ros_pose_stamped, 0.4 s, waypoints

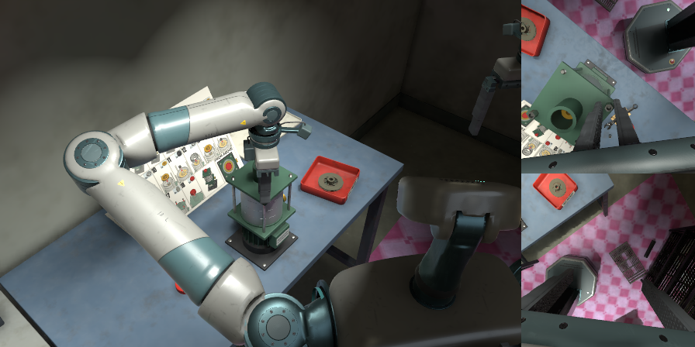R 455 -345 418, 1 0 -100, 0 -100 0, 128. L 463 199 269, 1 0 -100, -100 4 -1, 21. Base. Camera -313 318 1088, 71 -10 -69, -14 -99 0
right_pose: {position: {x: 0.4549, y: -0.3448, z: 0.4184}, orientation: {x: 1.000, y: 0.000, z: 0.003, w: 0.000}}
right_gripper: {position: 0.1280}
left_pose: {position: {x: 0.4627, y: 0.1987, z: 0.2694}, orientation: {x: -0.694, y: 0.720, z: -0.003, w: 0.003}}
left_gripper: {position: 0.0211}
base: {forward: 0.0000, left: 0.0000, turn_left: 0.000}

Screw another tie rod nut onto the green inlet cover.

right_pose: {position: {x: 0.4549, y: -0.3449, z: 0.4185}, orientation: {x: 1.000, y: 0.000, z: 0.003, w: 0.000}}
left_pose: {position: {x: 0.4624, y: 0.1989, z: 0.2692}, orientation: {x: -0.975, y: 0.223, z: -0.003, w: -0.002}}
